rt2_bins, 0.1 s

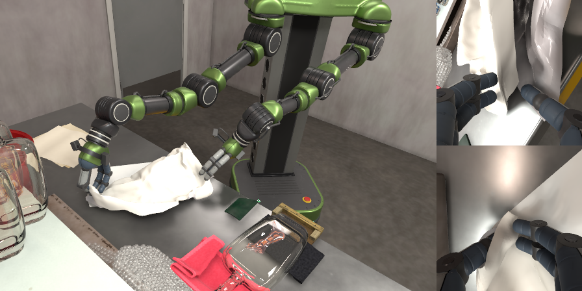R 634 -801 780, 9 -12 -99, -85 51 -14, 6, tips 0 -10 144, 12 13 146, -12 14 146. L 584 -476 789, 43 -71 -55, -69 13 -71, 26, tips 0 22 146, 12 -21 146, -12 -21 147. Camera 1350 -570 1403, -83 13 -55, 11 99 7

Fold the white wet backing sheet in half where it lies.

0 128 128 130 128 128 128 204 128 123 128 128 132 128 128 132 128 128 128 128 128 128 128 182 128 128 128 128 128 128 128 128 128
